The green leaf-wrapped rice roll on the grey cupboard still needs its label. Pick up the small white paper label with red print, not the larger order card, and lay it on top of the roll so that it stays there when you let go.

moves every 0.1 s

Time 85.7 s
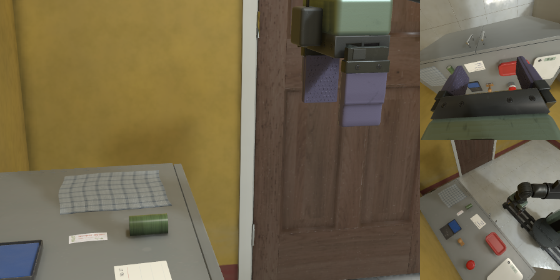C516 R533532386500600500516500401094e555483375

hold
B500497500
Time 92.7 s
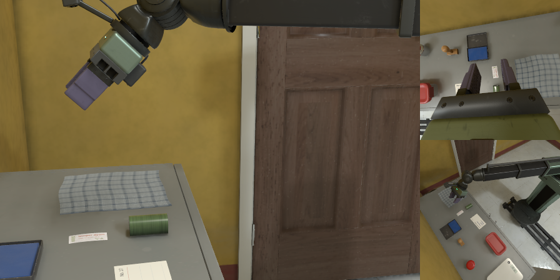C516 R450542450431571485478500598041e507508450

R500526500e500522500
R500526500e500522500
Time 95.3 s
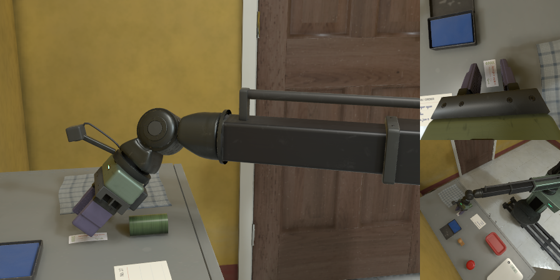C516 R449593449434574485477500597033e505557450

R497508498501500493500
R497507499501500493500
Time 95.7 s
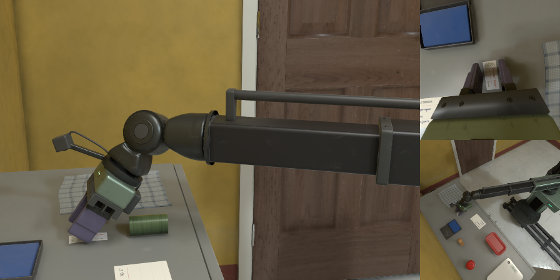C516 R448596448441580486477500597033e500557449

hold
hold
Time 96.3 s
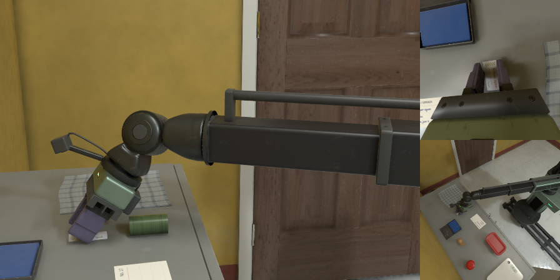C516 R448596448442580487477500597024e500557448

hold
hold
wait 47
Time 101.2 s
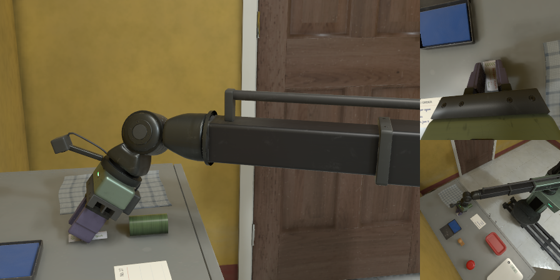C516 R448596448442580487477500597024e500557449

R500497500
R500491500e500491500
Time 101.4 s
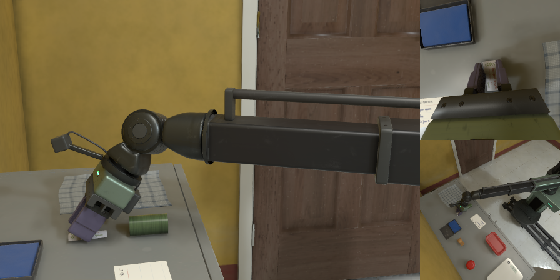C516 R448595448442580487477500597024e500556449

R500484500e500484500
R500482500e500482500
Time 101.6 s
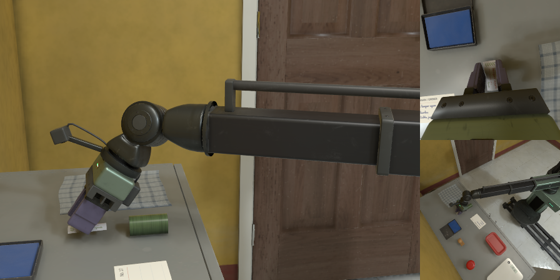C516 R448591448442580487477500597024e500553449

R500486500e500486500
R500494500e500493500
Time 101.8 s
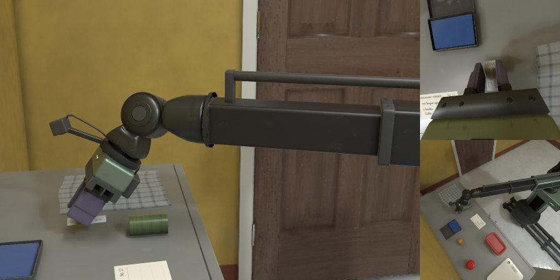C516 R448589448442580487477500597024e500550449

hold
hold
hold
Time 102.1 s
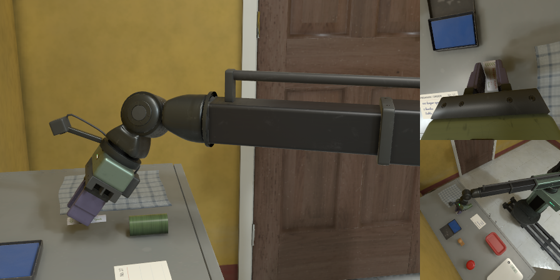C516 R448589448442580487477500597024e500549449

R500499500500500501500
R502494500499500505500
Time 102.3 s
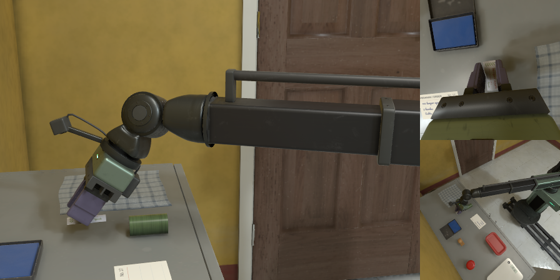C516 R448588448441579486477500597024e500549449

R505489501498500509500
R513487502497500510500
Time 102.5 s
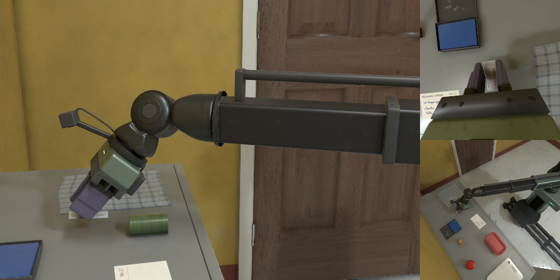C516 R449586448435574485477500597024e504549449

R521489504497501510500
R528493505499502506500
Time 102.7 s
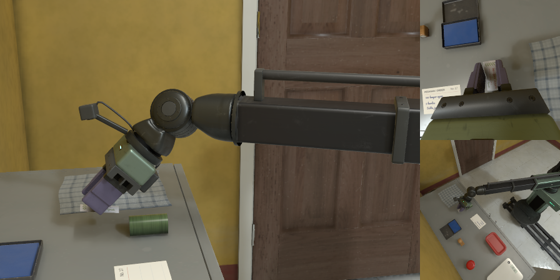C516 R455584450430570485479500598024e511549450

R531497505500502502500
R532499505500502500500
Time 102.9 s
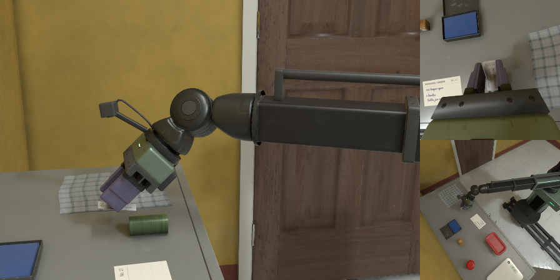C516 R462583451429569486480500598024e518549450

R530502506500502499500
R524505505501502496500
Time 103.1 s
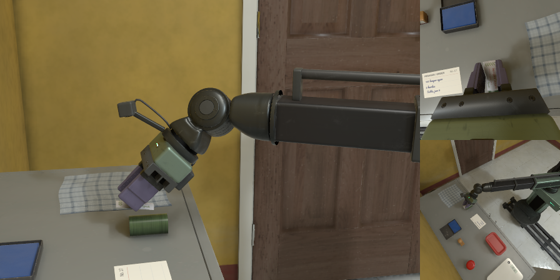C516 R468583452430570487482500598024e525549451

R517508503501501494500
R509510501501500492500
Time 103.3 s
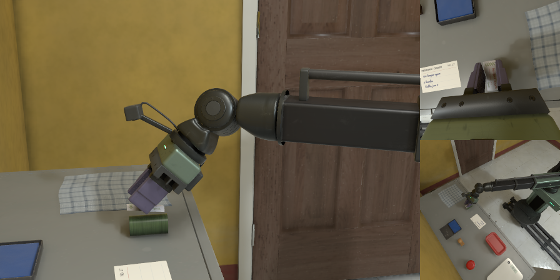C516 R471585452432573488482500598024e528549451

R503510501502500491500
R499509500502500492500
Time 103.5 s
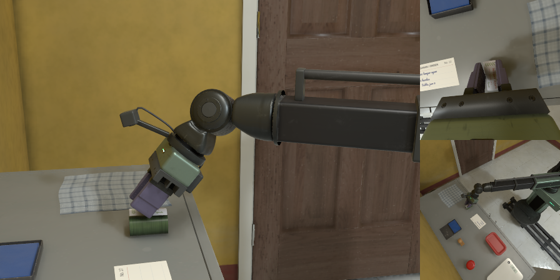C516 R472587453438578489482500598024e526549450

R499506499501500494500
hold
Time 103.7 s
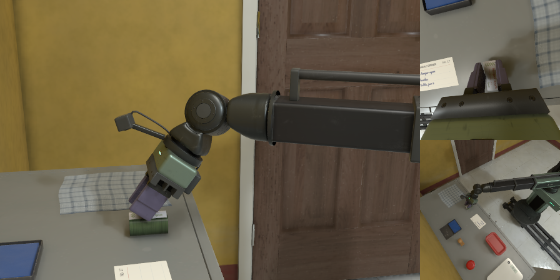C516 R471588452441580489482500598024e524549450

R500501500
hold
hold
R500500500500500500503
hold
R500500500500500500507
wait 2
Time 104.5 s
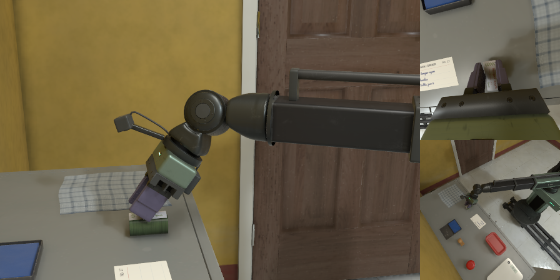C516 R471589452442580490482500598024e524549450

hold
hold
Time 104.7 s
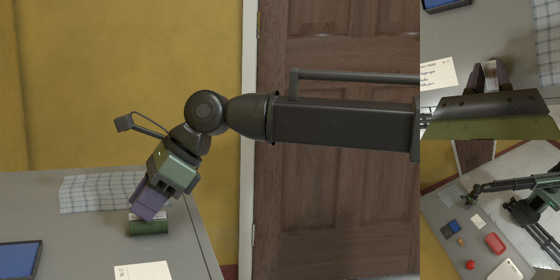C516 R471589452442580490482500598026e524549450

hold
R500500500500500500521
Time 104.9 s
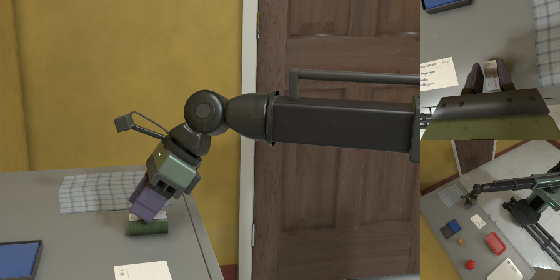C516 R471589452442580490482500598031e524549450

hold
hold
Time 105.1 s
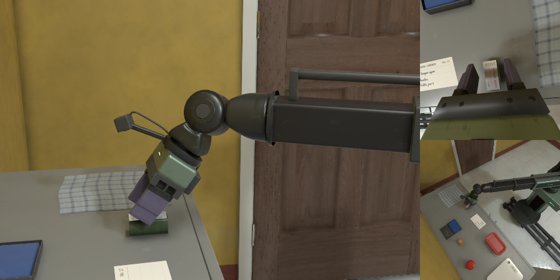C516 R471589452442580490482500598052e524549450

hold
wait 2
R500498500
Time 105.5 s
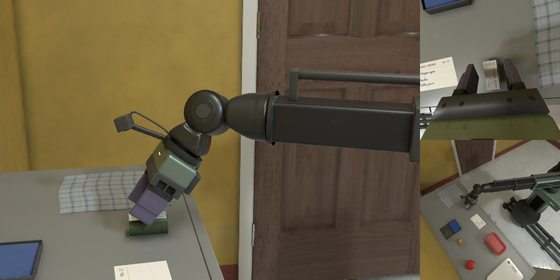C516 R471589452442580490482500598052e524549450

R500492500e501493500
R500484500e501485500
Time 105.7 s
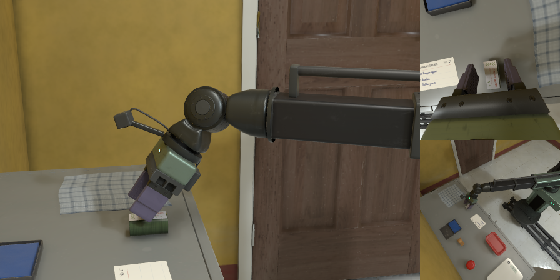C516 R471586452442580490482500598052e524548450

R500477500e502480500
R500472500e503478501
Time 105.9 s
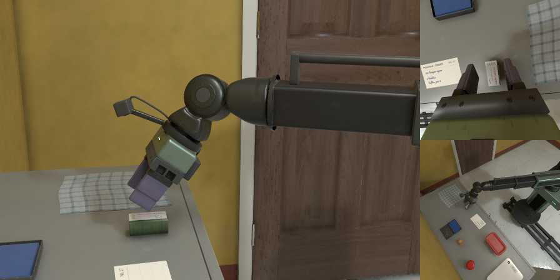C516 R471582452441580489482500598052e524543450

R500472500e503478501
R500473500e502478500
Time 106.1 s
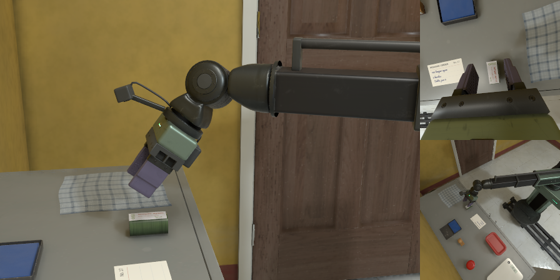C516 R471576452440579489482500598052e524538450

R500473500e501478500
R500474500e501478500
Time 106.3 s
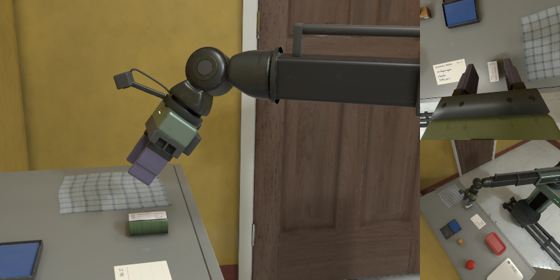C516 R471572452440579489482500598052e524533450

R500479500e498478500
R500487500e498485500
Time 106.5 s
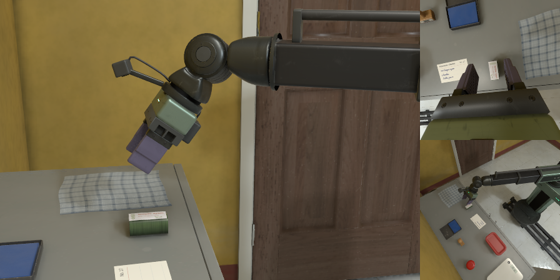C516 R471566452441580489482500598052e524528450

hold
hold
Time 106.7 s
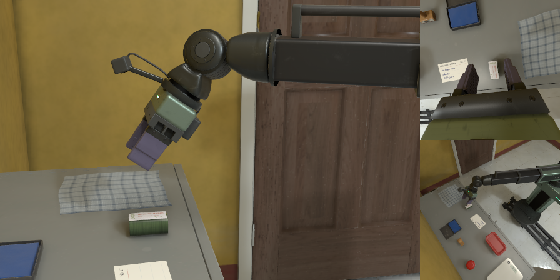C516 R471566452442580489482500598052e524527450

hold
hold
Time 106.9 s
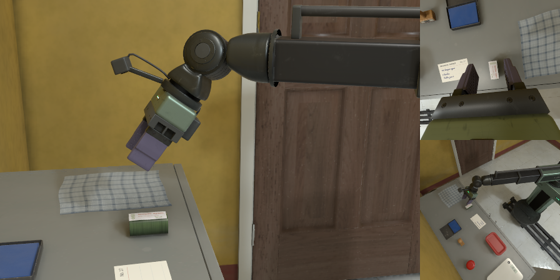C516 R471566452442580489482500598052e524527450

hold
hold
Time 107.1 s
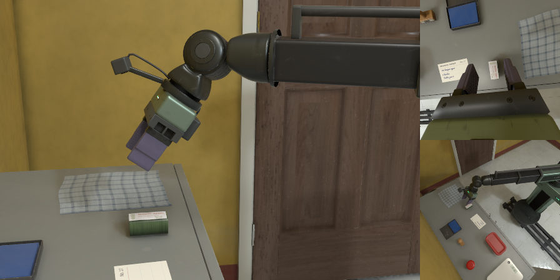C516 R471566452442580489482500598052e524527450

hold
hold
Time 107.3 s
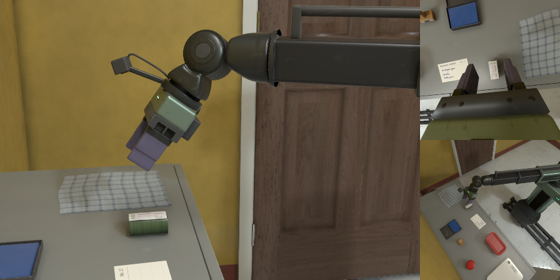C516 R471566452442580489482500598052e524527450

hold
hold
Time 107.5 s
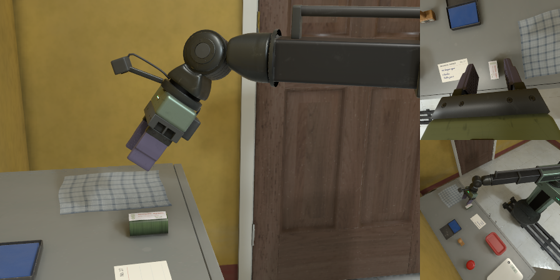C516 R471566452442580489482500598052e524527450

done
